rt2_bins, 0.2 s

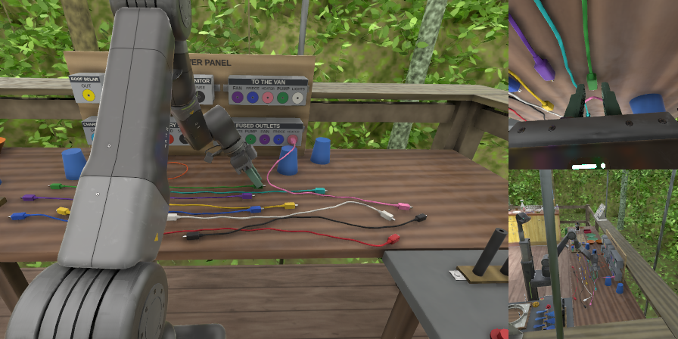R 591 -220 27, -2 -53 -85, 100 -3 0, 24. Base. Camera -136 -151 443, 89 -7 -46, -7 -100 2

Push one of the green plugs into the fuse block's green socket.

0 128 128 124 128 128 128 199 128 128 128
